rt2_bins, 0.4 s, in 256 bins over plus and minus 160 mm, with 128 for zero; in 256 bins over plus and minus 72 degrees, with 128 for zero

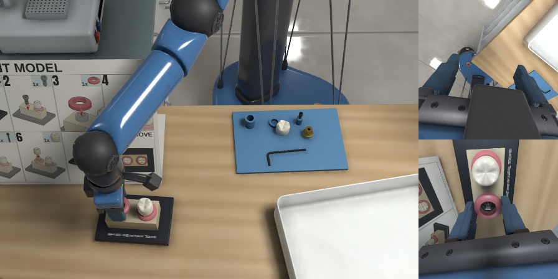R 313 -745 85, 0 0 -100, 86 -50 0, 42. L 638 -2 267, 0 0 -100, 0 -100 0, 94. Base. Camera 758 -809 1039, -42 28 -86, 56 83 -1

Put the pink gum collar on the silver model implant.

0 128 129 123 128 128 128 168 128 128 128 128 128 128 0 128 128 128
